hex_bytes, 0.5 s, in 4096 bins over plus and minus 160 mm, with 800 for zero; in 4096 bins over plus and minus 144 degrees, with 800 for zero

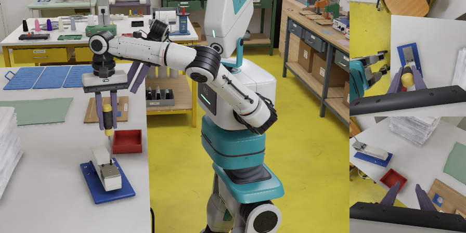R -184 590 1675, -46 84 -29, -53 0 85, 55. L -215 570 1277, -1 100 0, -96 -1 -29, 29. Base. Camera 791, -1 39 92, 100 1 0

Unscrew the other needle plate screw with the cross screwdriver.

8008008008008008009127EB80C7C18017FCAD7EC0800800800
